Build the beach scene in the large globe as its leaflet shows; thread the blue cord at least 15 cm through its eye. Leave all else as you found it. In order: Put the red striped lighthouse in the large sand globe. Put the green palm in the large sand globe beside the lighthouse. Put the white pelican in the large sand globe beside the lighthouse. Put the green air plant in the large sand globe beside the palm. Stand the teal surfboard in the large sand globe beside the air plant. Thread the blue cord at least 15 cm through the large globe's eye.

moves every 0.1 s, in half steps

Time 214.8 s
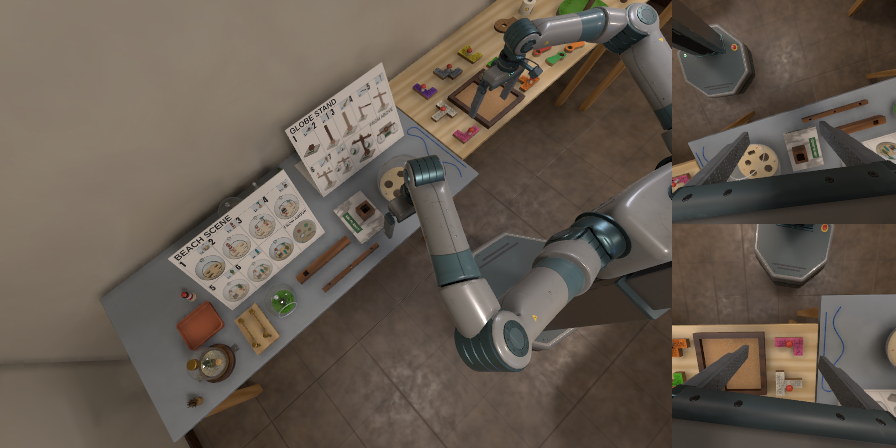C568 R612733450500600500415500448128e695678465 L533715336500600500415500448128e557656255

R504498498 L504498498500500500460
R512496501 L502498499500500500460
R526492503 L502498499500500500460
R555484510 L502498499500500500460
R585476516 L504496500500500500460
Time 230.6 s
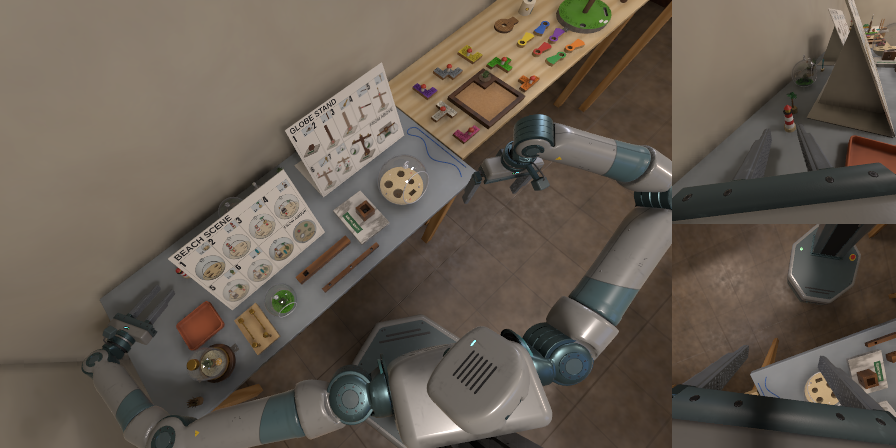C568 R591714355501600499402501481128e670669329 L331758299527543586596499471047e388711199

L511484489
hold
hold
L499506507500500500500
hold
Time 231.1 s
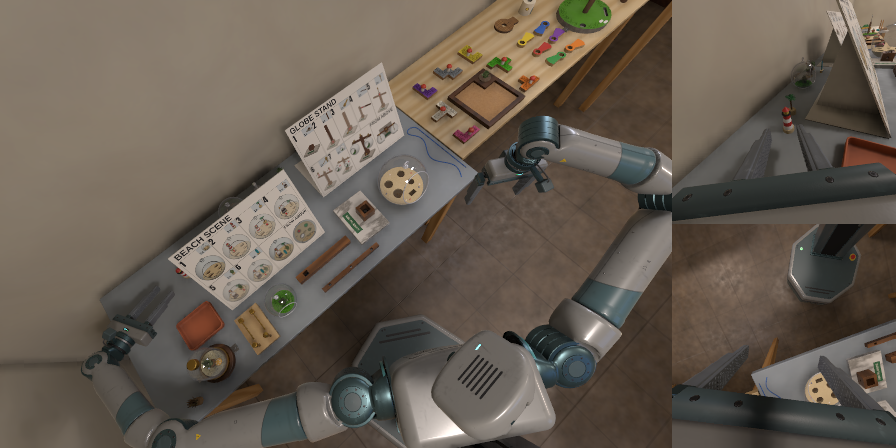C568 R592714354500600500402500481128e670669329 L333756298526542587596500471047e388711199

hold
hold
hold
hold
hold
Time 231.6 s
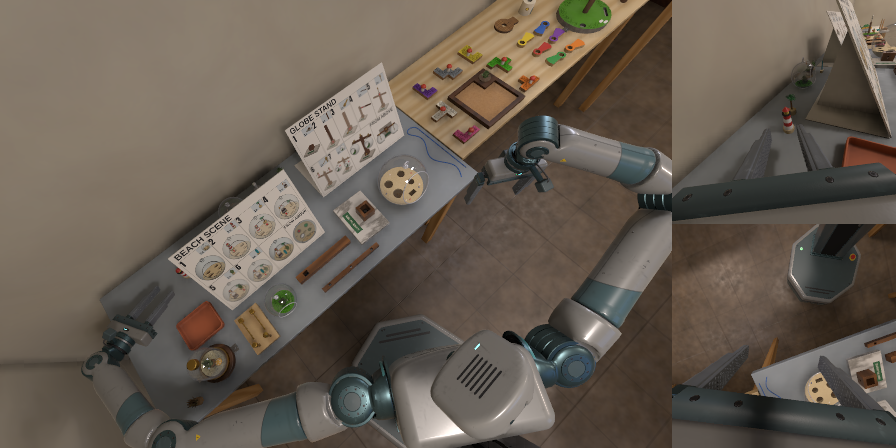C568 R592714354500600500402500482128e670669329 L333756298526542587596500471047e388711198

hold
hold
L514496508503492500500
L524496521507484498500e515516453
L534506539508480497500e518530447
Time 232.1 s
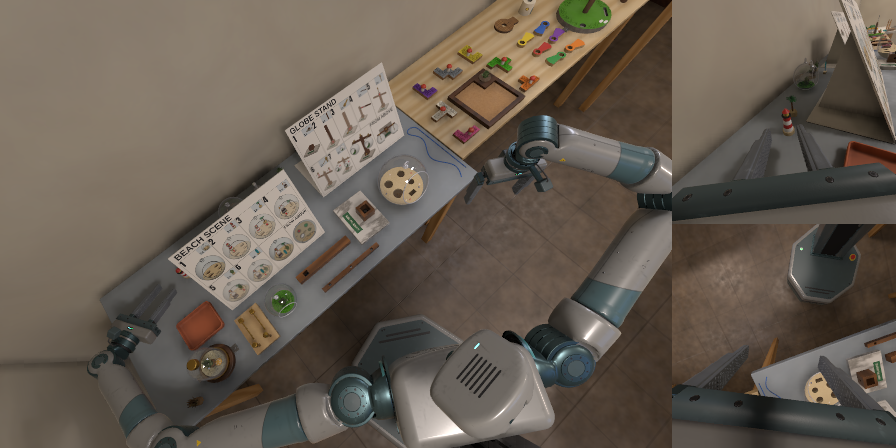C568 R592714354500600500402500481128e670669329 L334756299523541588597500475047e389712195

L537518553508480497500e514538466
L531534563e504538499
L522540566e495526526
L515540559
L512530551501498501500
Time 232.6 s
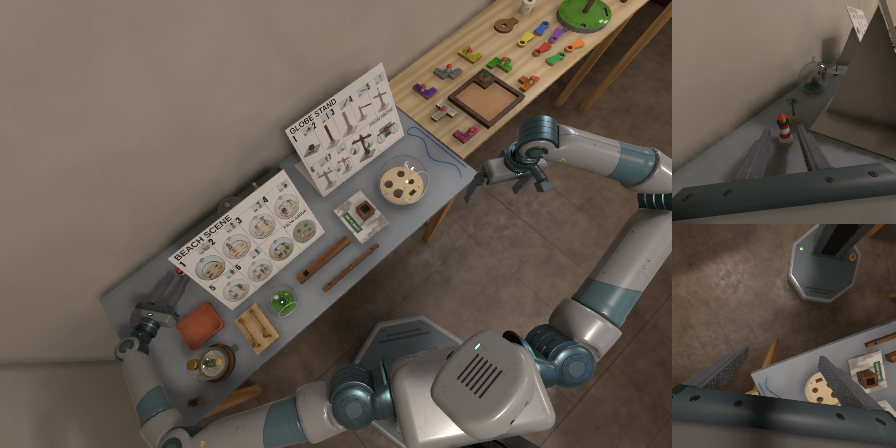C568 R592714354500600500402500482128e670669329 L340764313516538591599499483047e390718194

L509518537
L507510524
L504504513
hold
hold
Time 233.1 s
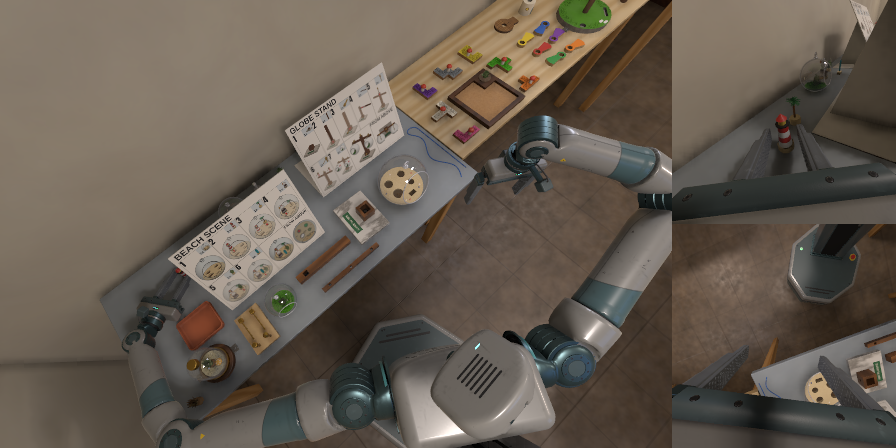C568 R592714354500600500402500482128e670669329 L340766317515537592599500484047e389718198

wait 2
L503496500500500500460
L503496500500500500460
L503496500500500500460
L503496497500500500490
L503496497500500500490
L503496497500500500490
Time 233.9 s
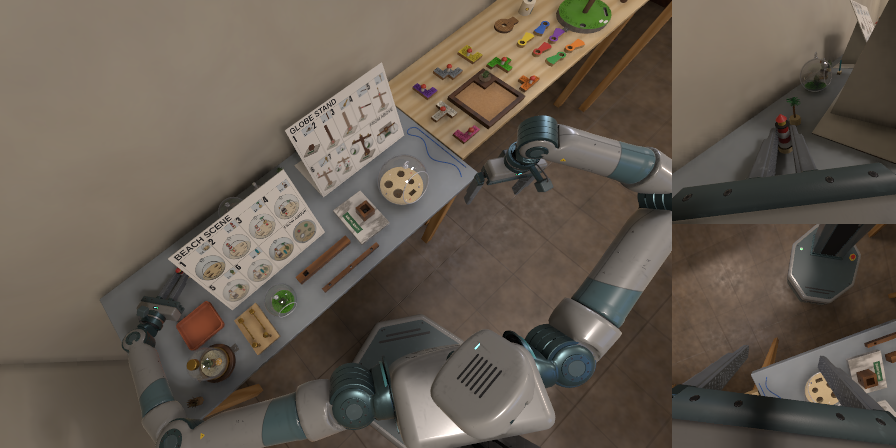C568 R592714354500600500402500482128e670669329 L340766317515537591599500484022e389718198

hold
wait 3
L503490497499502501500
L504478496496506501500
L510460490487518504500
L517444480476532507500
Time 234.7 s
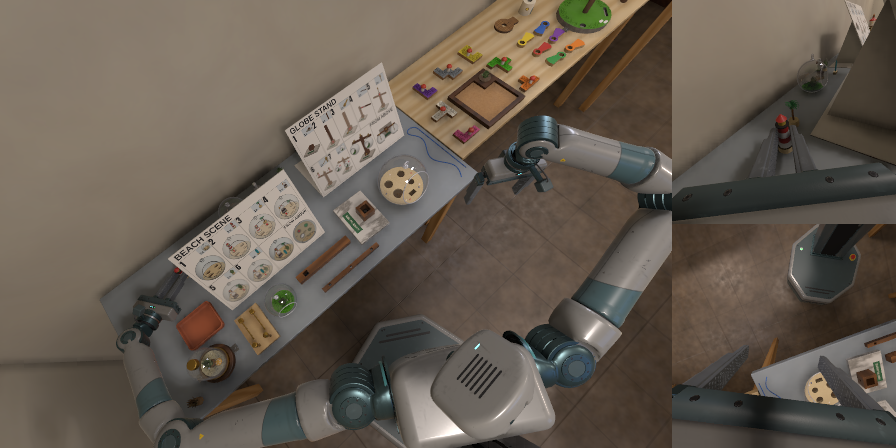C568 R592714354500600500402500482128e670669329 L341762316520541589598501478022e389717198

L524432467459548513500
L526424456449562520500
L526420447442570528500
L525418443442574533500
L522414440445574539500
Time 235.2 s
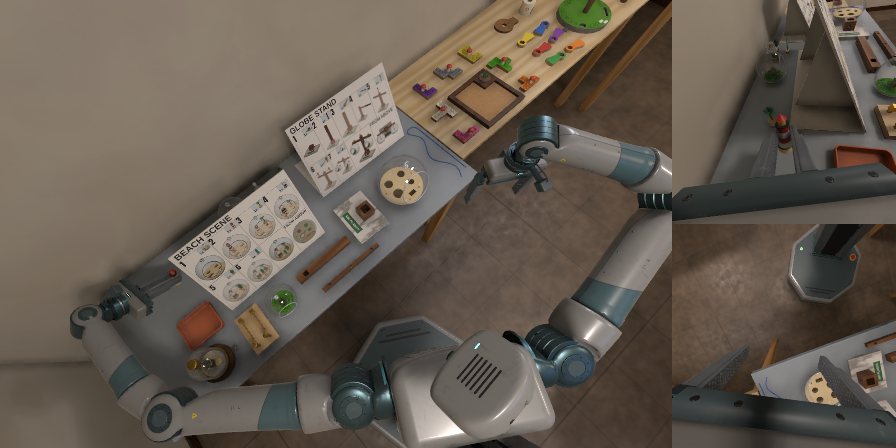C568 R592714354500600500402500482128e670669329 L345749309541569560582502442022e385706216

L519412440450574543500
L515408439454576550500
L512408442461576554500e508428555
L506410448468572556500
L504414450475570554500
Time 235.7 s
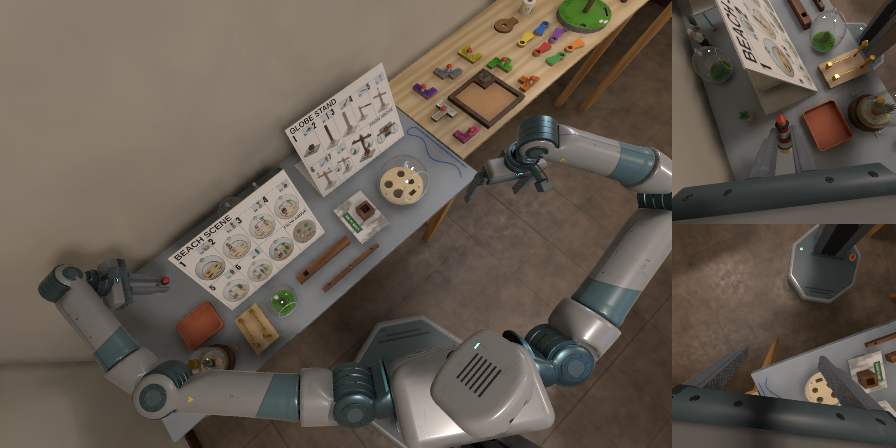C568 R592714354500600500402500482128e670669329 L347730297528595513537502407022e386693230

L501426459482572547500e508458494
L501438467491578538500e507460490
L500456477496586527500e506464494
L500474486499594516500e506474500
L498488493500598508500e504480507
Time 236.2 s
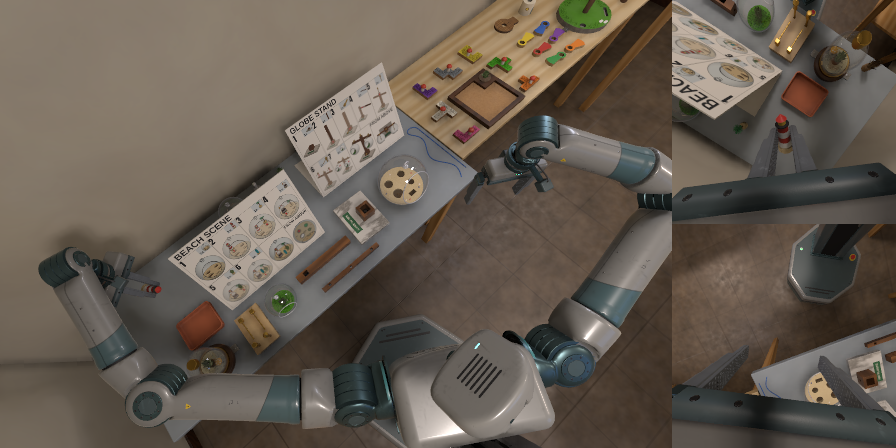C568 R592714354500600500402500482128e670669329 L347721291509600499479501402022e387686228

L500494497499600504500e504484510
L500496497500600503500
L500496497501600501500
L500496497501600501500
L499496496501602501500e501494501
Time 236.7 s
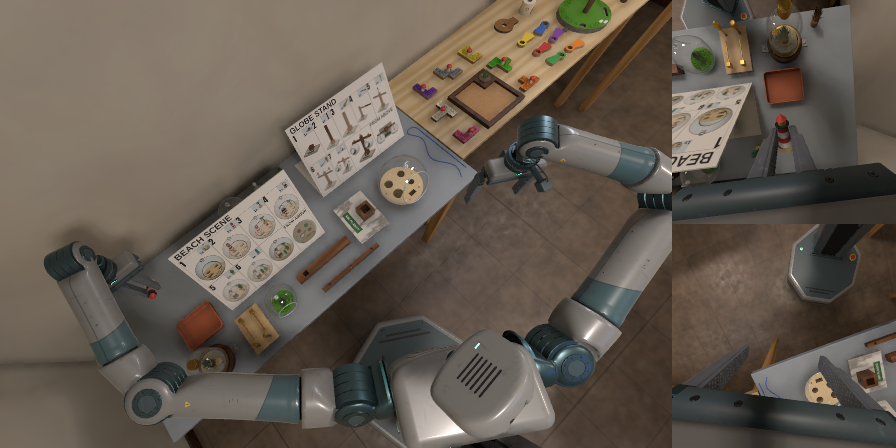C568 R592714354500600500402500482128e670669329 L346721291504600494421500439022e387684229

L499496499501602501500
L499494499501602501500
L499494499501600501500
L499496499501600501500
L499496499500600500500
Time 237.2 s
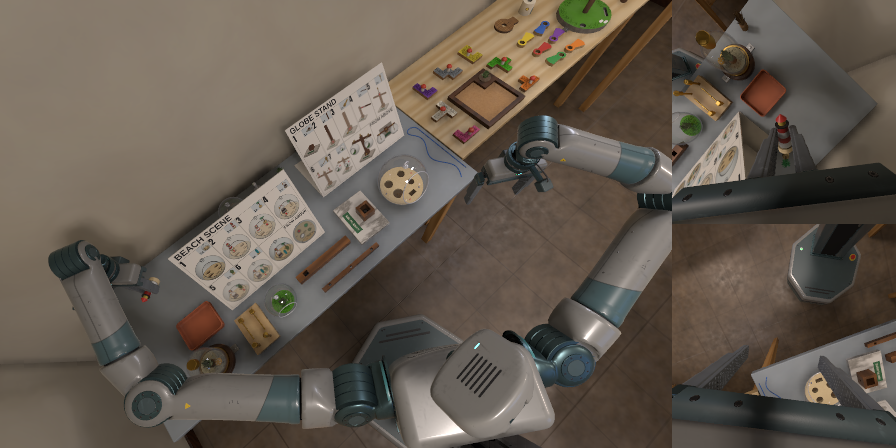C568 R592714354500600500402500482128e670669329 L346720291500600494400500499022e387685228

L500496500500602500500e500500497
L500496500500602500500
L500496500503600500500
L500496500500600500500
L497496500499598501500
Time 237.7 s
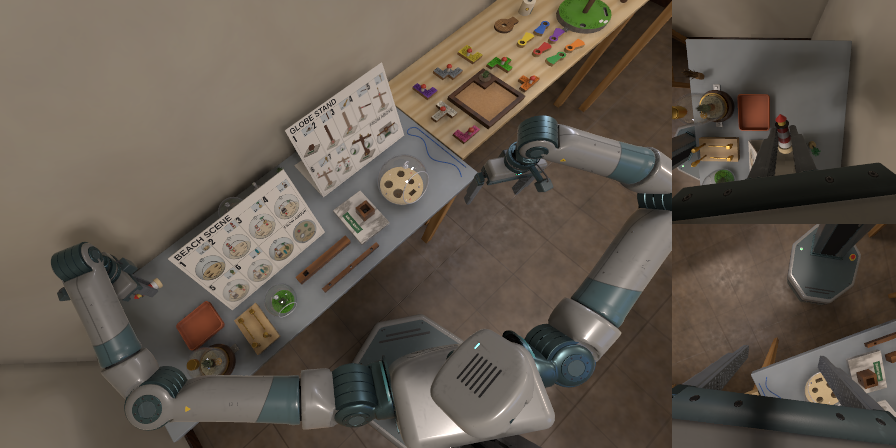C568 R592714354500600500402500482128e670669329 L345720292496600496429500570022e387686226

L494500500490594513500
L490504499485586527500
L483506500481576546500
L479506502480568561500
L475506506484562571500
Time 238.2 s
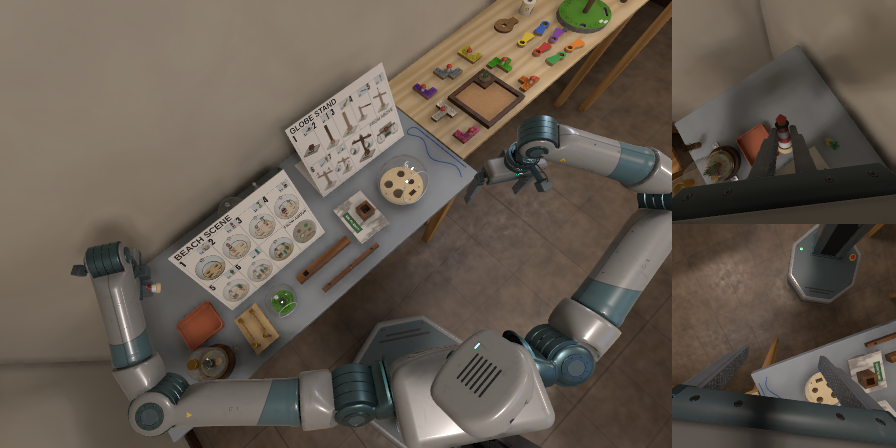C568 R592714354500600500402500482128e670669329 L342722292467594493478499598022e386691223

L475504509490560577500
L475502512497560578500
L478500517502560578500
L482498519509558576500e517620408
L486496520515558573500e531628394
